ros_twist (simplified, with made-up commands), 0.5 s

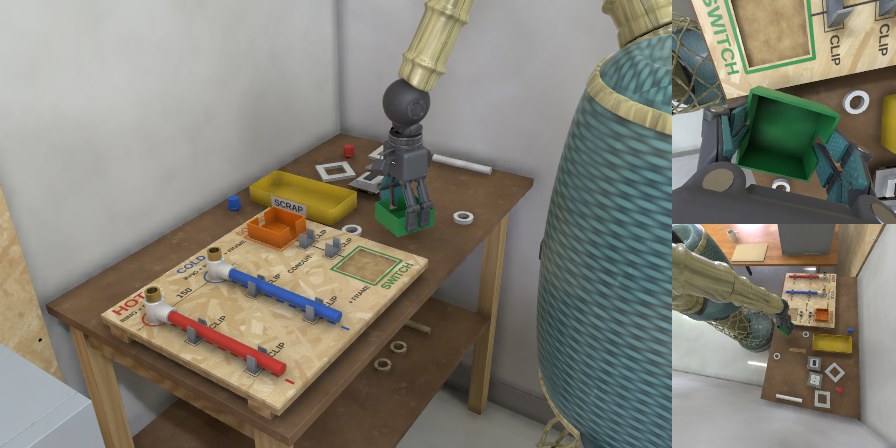R 538 -219 97, 0 -1 -100, 87 -50 0, 85. Base. Camera 10 809 739, 48 -72 -50, -84 -54 -3

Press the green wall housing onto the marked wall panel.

twist: {linear: {x: 0.021, y: 0.187, z: -0.009}, angular: {x: 0.00, y: 0.00, z: 0.72}}
gripper: {position: 0.075}
cmd_vel: {linear: {x: 0.000, y: 0.000}, angular: {z: 0.000}}
